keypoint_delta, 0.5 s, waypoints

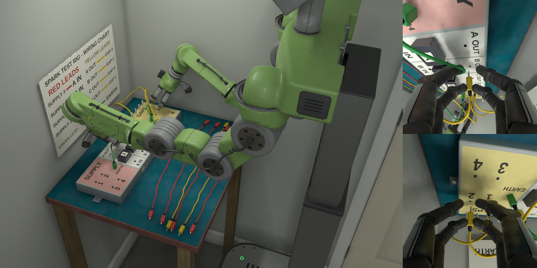R -158 1009 1414, -47 88 10, -22 0 -98, 18, tips 18 -17 147, 18 17 147, -18 12 145, -18 -11 144. L -299 1006 1175, 26 86 44, -86 1 51, 20, tips 18 18 146, 18 -18 147, -18 -12 144, -18 11 144. Base. Camera 1092, 1 64 77, 100 -2 0

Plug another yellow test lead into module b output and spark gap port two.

R500505500499500496500500505t500500501i500500500m500485493r500514494 L499505501504499498496500502t500500500i500501500m500515493r500486493 B500500500
